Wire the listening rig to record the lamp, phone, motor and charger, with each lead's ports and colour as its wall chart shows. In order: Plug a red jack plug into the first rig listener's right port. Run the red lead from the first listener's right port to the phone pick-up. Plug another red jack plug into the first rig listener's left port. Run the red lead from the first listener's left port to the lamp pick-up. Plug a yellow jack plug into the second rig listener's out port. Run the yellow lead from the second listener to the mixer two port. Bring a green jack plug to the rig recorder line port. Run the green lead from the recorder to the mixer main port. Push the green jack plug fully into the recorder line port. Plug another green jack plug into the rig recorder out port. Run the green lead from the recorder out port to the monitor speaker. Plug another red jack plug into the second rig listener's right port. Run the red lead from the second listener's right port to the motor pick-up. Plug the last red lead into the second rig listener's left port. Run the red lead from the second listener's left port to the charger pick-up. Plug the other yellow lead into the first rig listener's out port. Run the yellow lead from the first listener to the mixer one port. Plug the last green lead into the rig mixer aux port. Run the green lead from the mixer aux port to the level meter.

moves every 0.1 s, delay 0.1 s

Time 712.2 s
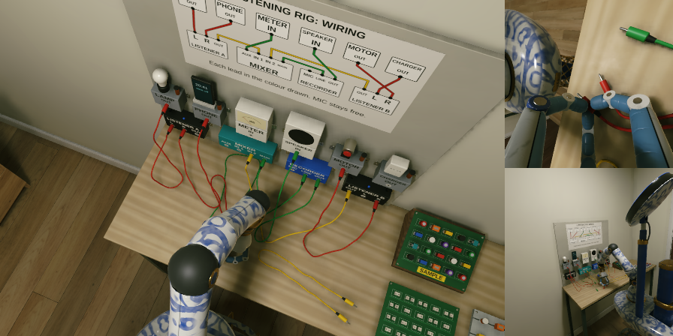C568 R483813304462582458553557563008t500489630i512504632m488505632e474706280

R500479503500505505500t500502499i488497492m511496492
R501476504501506506500t500503499i487497491m512495492
R501475505501507507500i487497490m513495491
R500484503i486496489m513495490
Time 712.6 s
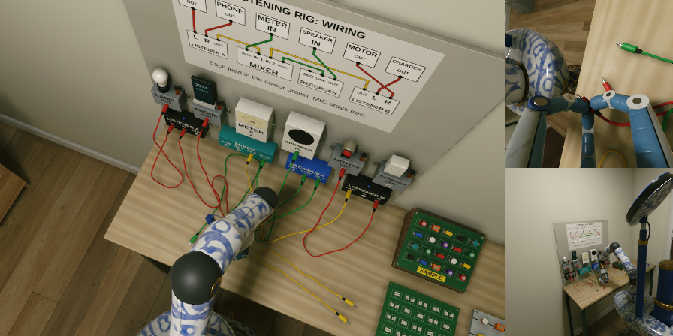C568 R483803306453580462553560559007t500490629i512504632m488505632e476703276

Ri485496489m514494489
Ri484496488
hold
R501497500500501501500m515494488
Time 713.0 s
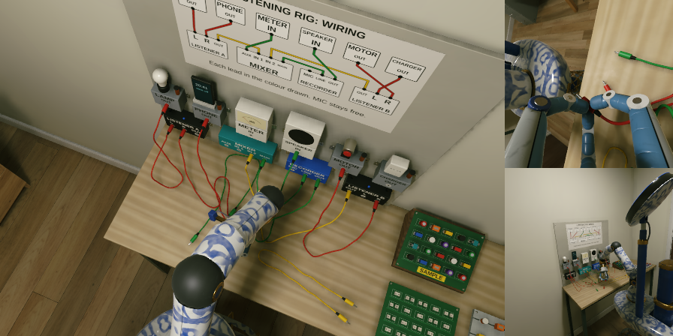C568 R482799307448578464553562558007t500491629i512504632m488505632e477702275

R500485503500505505500
R500471507501509509500
R501462509501512512500i484497488
R500458509501515515500m515495488
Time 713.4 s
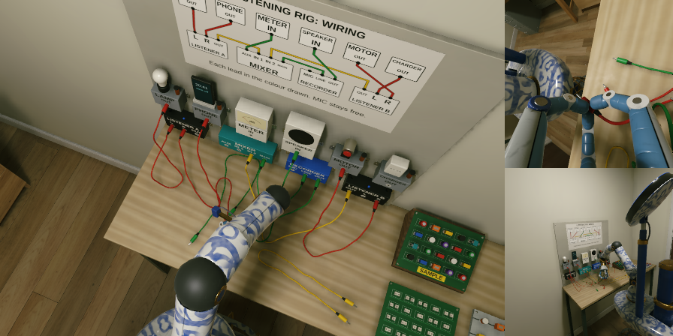C568 R482792309441574468553565554007t500491629i512504632m488505632e479701273

R500454510501518518500t500501501
R500449512502520520500i483497487
R500448512502521521500
R499449512502522522500e504493486
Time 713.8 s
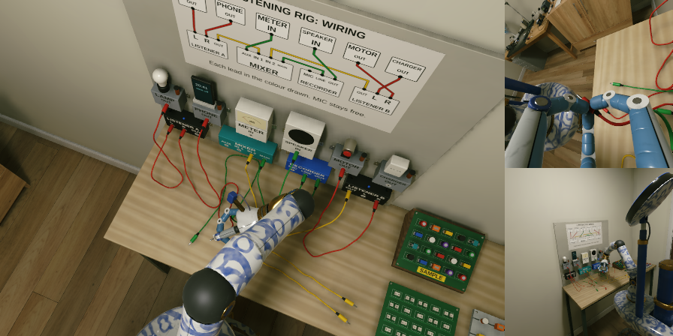C568 R482772314419557489548577543007t500491629i512504632m488506632e483699268

R499449512502523523500i483497487m516495487e500492484
R499450511502523523500
R499449511502523523500t500500501
R498449511503523523500
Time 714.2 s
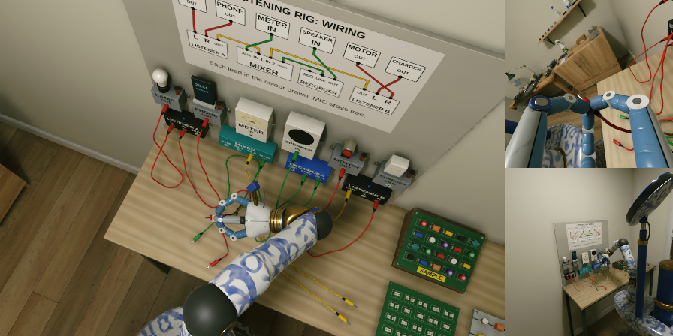C568 R481748320406528520534589531007t500491629i512504632m488506632e484695260

R497449512503523523500t500500502
R497447512502523523500
R497445513502522522500i482497486
R496443514503523522500
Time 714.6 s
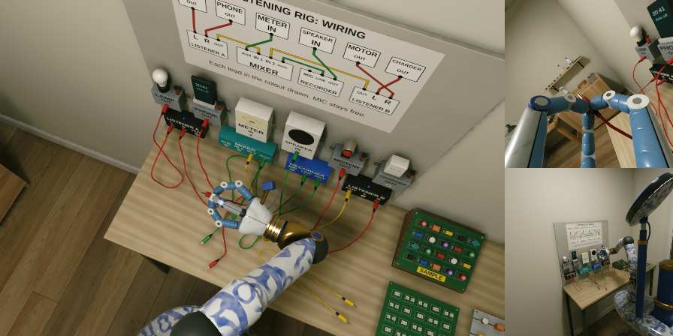C568 R480725327415497552513596527007t500491629i512504632m488506632e478690247

R495441514502522521500i483498487
R495440514502520520500
R497441514502518517500
R497445513501516514500t500500501
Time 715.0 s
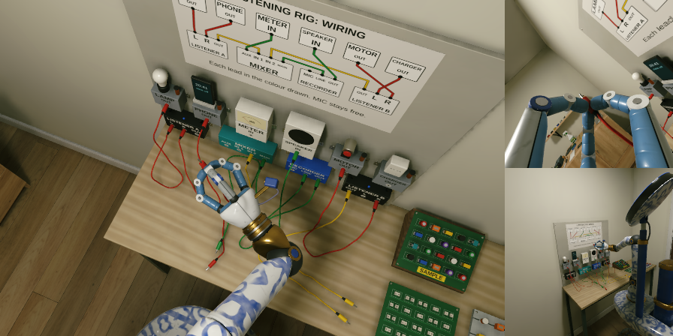C568 R479698334439472574492595529007t500491630i511505632m488506632e469686229

R497450512501511510500
R498454511501506506500
R499459511
R499463509500502501500
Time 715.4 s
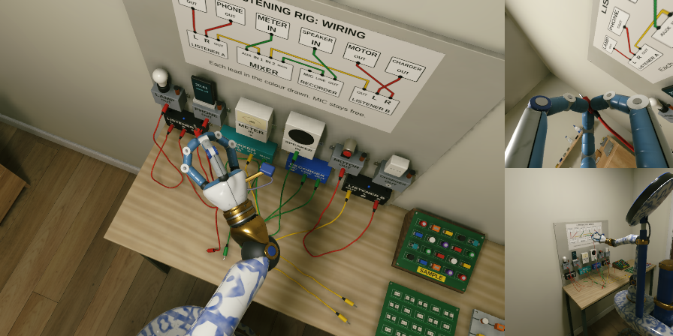C568 R479676340456463582483593532007t500490630i511505632m488506632e465687220

R499468508i483497486
R499472507
R499475507
R500478506t500500501m516496487
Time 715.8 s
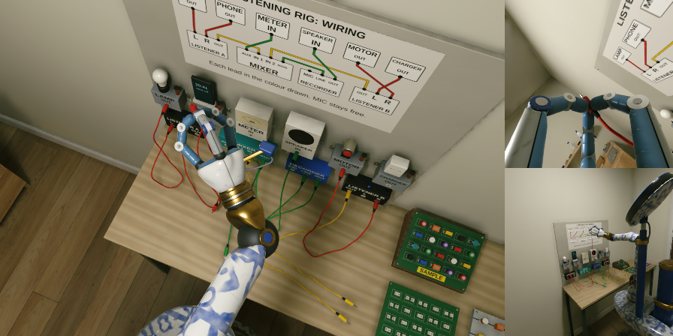C568 R478661344457463582483593532007t500490630i511505632m488506632e465686221

R500480505
R500482504
R499484504
R499486503
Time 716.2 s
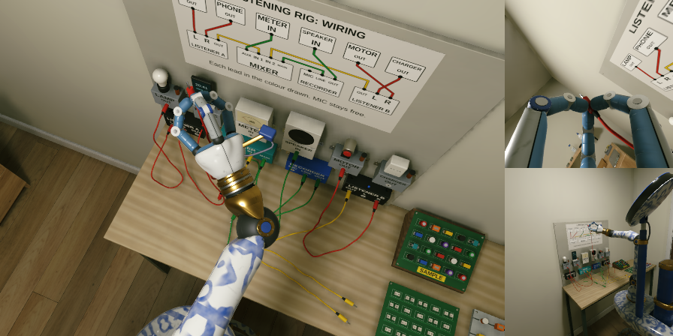C568 R478652346457463583483593532007t500490630i511505632m488506632e466686224

R500488503
R500489502
R500489503m517496487
R500490503
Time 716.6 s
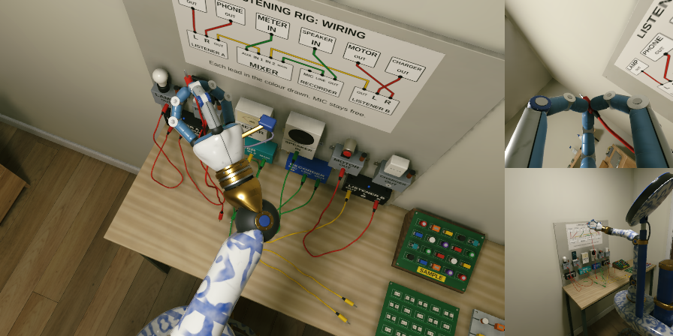C568 R478647347457463583483593533007t500490630i511505632m488506632e467686226

R500494502
Rt500499502
hold
hold
